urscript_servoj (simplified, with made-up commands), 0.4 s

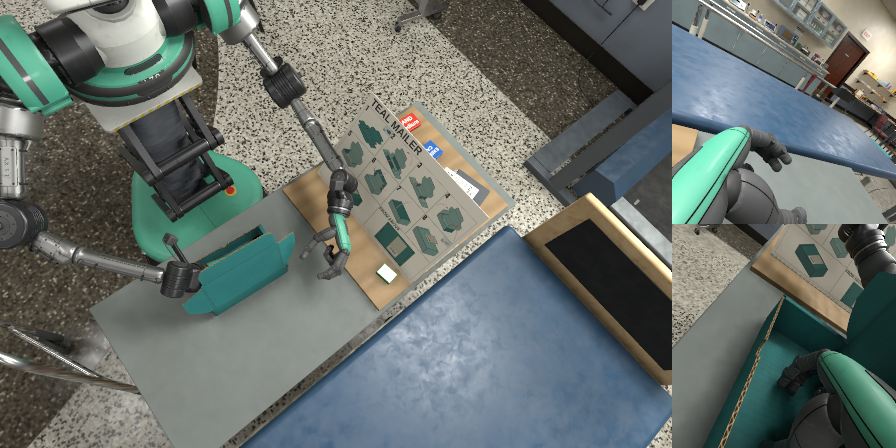R joints 63 42 -72 83 95 -55 -50, 516 -106 17, -2 1 -100, 21 98 0, 58, tips 15 7 124, 24 80 125, 6 79 124, -10 40 66, -21 39 59. L joints 40 19 -22 70 85 -42 17, 655 58 133, 3 -94 -34, -100 -4 1, 49, tips 15 -15 125, 24 -79 126, 6 -79 125, -10 -40 66, -21 -39 60. Torso joints 240. Base. Camera 842 -184 1141, -21 32 -92, 64 76 12
right: servoj([1.1039, 0.7354, -1.2614, 1.4527, 1.6551, -0.9519, -0.8673])
right: rq_move(102)
right: set_thumb([0.015, 0.007, 0.124])
right: set_index([0.024, 0.080, 0.125])
right: set_middle([0.006, 0.079, 0.124])
right: set_ring([-0.010, 0.040, 0.066])
right: set_little([-0.021, 0.039, 0.059])
left: servoj([0.7065, 0.3257, -0.3923, 1.2183, 1.4858, -0.7292, 0.2967])
left: rq_move(125)
left: set_thumb([0.015, -0.015, 0.125])
left: set_index([0.024, -0.079, 0.126])
left: set_middle([0.006, -0.079, 0.125])
left: set_ring([-0.010, -0.040, 0.066])
left: set_little([-0.021, -0.039, 0.060])
set_torso([0.240])
set_base([0.000, 0.000, 0.0000])

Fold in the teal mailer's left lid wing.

right: servoj([1.0915, 0.6957, -1.2582, 1.3706, 1.6962, -0.9819, -0.9101])
right: rq_move(143)
right: set_thumb([0.014, 0.014, 0.124])
right: set_index([0.024, 0.079, 0.125])
right: set_middle([0.006, 0.080, 0.126])
left: servoj([0.5947, 0.3814, -0.3926, 1.3877, 1.4420, -0.7014, 0.3828])
left: rq_move(126)
left: set_index([0.023, -0.079, 0.126])
left: set_middle([0.006, -0.078, 0.126])
left: set_little([-0.021, -0.039, 0.059])
set_base([0.000, 0.000, 0.0001])
